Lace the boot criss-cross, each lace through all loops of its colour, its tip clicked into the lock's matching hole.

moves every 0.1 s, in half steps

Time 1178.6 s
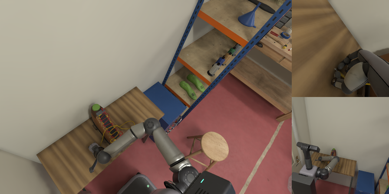C557 R461762300500600500428500569004t514527590i515550592m506536557r492534551e538687320

hold
Rm500500504r500500503
Rt501500500i500500499
hold
Rr500500501
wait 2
R502498501m499500501
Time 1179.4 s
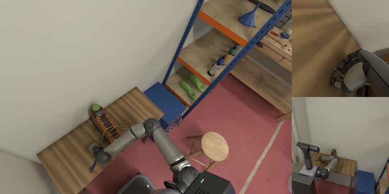C557 R461762300500600500428500569005t515527590i515552591m506536562r492534555e538687320

R505490505
R511480511e518492511
R521478520e532490519
R526482526
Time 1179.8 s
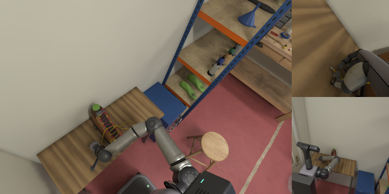C557 R463760302500600500428500569005t515527590i515552591m505536562r492534555e540686321

R523490521
hold
hold
hold
hold
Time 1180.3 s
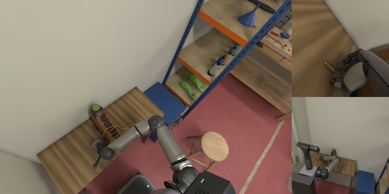C557 R465759305500600500428500569005t515527590i515552591m505536562r492534555e543685323

R497506497500488500500
R493512496500480500500
R491518495500478500500
R493520496500484500500
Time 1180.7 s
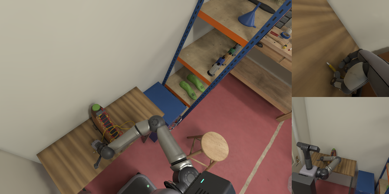C557 R464760304500600500423500564005t515527590i515552591m505536562r492534555e543685323

R497516497500490500500
R499510498
hold
hold
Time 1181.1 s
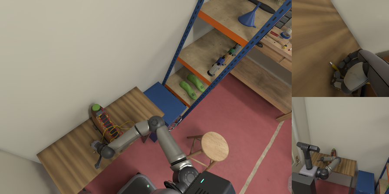C557 R464762304500600500420500560005t515527590i515552591m505536562r492534555e543686323

hold
Rt500505500i501496500
R501500498
Ri501496500
Rt500503500i500496500
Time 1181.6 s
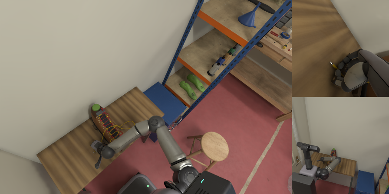C557 R464763304500600500420500560000t515531590i516548591m505536562r492534555e543686323

Ri500496500
Rt500503500i500496500
Rt500500499i500499499
Rt500503498i500496498m500500498r500500498
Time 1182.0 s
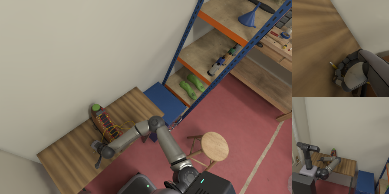C557 R464763304500600500420500560000t515532591i516546591m505536562r492534555e543686323

Rt501504498i501496498m501500497
Rr500500497
Rm500500497
Rt500504498m500500497r500500498
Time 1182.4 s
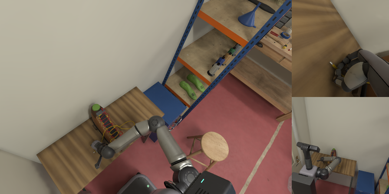C557 R464763304500600500420500560000t515533590i516545591m505536559r492534552e543686323

Rr500500498
Rm500500497r500500498
hold
R499490498r500501498
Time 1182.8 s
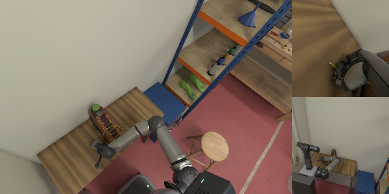C557 R464763304500600500420500560000t515533590i516545591m505536555r492534550e543686323

R499470498
R499434498m500501499
R501390498501500502500e524442511
R503354495504502509500r500501499e530430510
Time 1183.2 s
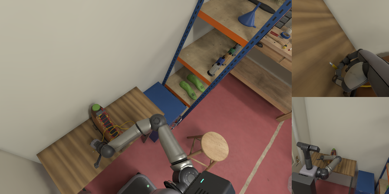C557 R464753304500600500420499561000t515533590i516546592m505537554r492535549e544682323

R508330492507506519500e542424511
R512318485513508528500e545420508
R516312479519512538500e547422504
R519310474521514545500e544426499
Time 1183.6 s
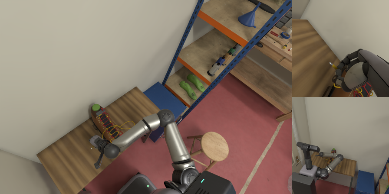C557 R465725303485599507424484563000t515533590i516546592m505537554r492536548e551670325

R520310472524514550500e539428494
R520312472523514552500e534430488
R519312474525516552500e529432485
R521314477525516552500e526432480
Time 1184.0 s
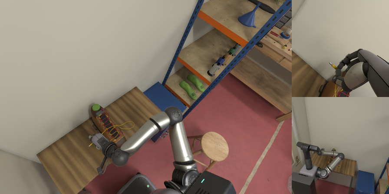C557 R467696299460589521438457565000t515533590i516546592m505537554r492536548e557659324

R522314479527516553500e523434477
R523314483529518553500e522434473
R525314486531518554500e518438470
R525316490531520554500e517440467
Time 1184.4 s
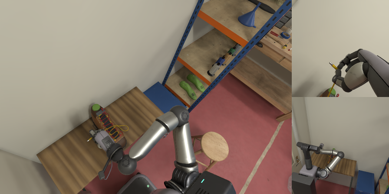C557 R470667298440571538459433562000t515533590i516546592m505537554r492536548e560649320

R525316492531520556500e515442467
R526318497533522556500e514444464
R525316498533522556500e512446464
R525318498533522554500e510450461
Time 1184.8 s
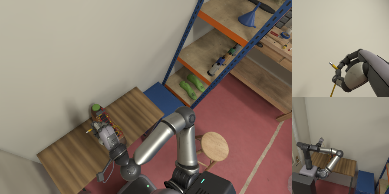C557 R473639298429544555488415552000t515533590i516546592m505537554r492536548e562641315

R523316498533522554500e507452460
R523318500533522554500e503456459
R521318499534522557500e499458458
R521322499533520554500e495462457
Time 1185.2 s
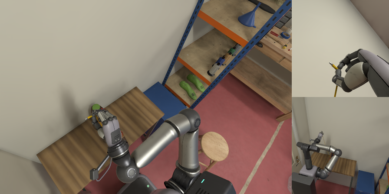C557 R477610299428512568519409536000t515533590i516546592m505537554r492536548e563634309

R520328501534520552500e489464458
R516348500529518547500
R513380499523514537500
R508418500516510525500
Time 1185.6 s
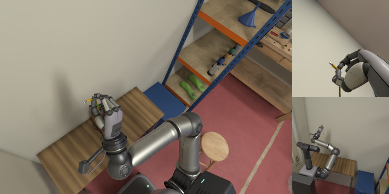C557 R480587299435486574543412521000t515533590i516546592m505537554r492536548e561629303

R504456499
hold
hold
hold
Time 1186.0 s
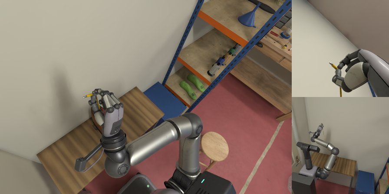C557 R480583300437481575546413518000t515533590i516546592m505537554r492536548e561627301

hold
hold
hold
hold
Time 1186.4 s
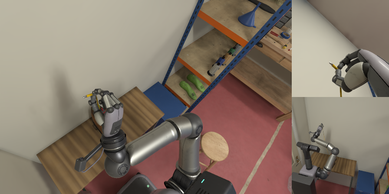C557 R480583300436481575546413518000t515533590i516546592m505537554r492536548e561627301

R498500499
hold
hold
hold
hold
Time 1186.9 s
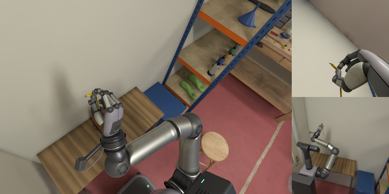C557 R480583300436481575546413518000t515533590i516546592m505537554r492536548e561628301

hold
R499502498
R495518495498498493500
R490540491492496483500
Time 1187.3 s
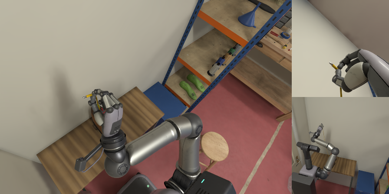C557 R480584300436482575545413518000t515533590i516546592m505537554r492536548e561628301

R481576485484490467500
R475610479478486453500
R467638475470484440500e500520525
R464658474467482431500e491524527
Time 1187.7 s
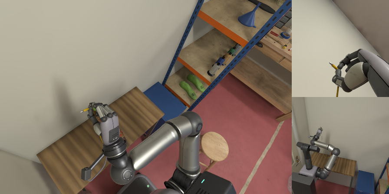C557 R476601297430507571522408531000t515533590i516546592m505537554r492536548e562629303

R460666471466482427500e483528524
R458670470466482427500e477528523
R458672470464482426500e470530521
R456672472464480426500e462532519
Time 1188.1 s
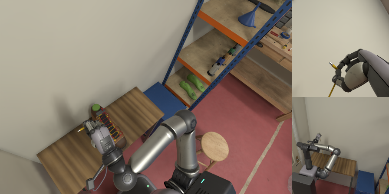C557 R470628293434546559483414548000t515533590i516546592m505537554r492536548e559633307

R456674472462482426500e454534517
R455674475461486429500e445538512
R459674483453502436500e429542504
R463676492447522442500e417542492
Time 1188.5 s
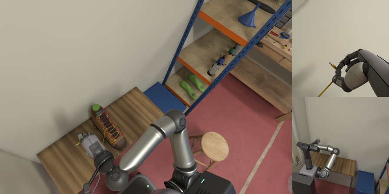C557 R464656289454578542453438563000t515533590i516546592m505537554r492536548e551639309

R472672505440548453500e417526471
R479666517438570463500e422506450
R487654525439590471500e428492435
R495640534441602480500e433494432
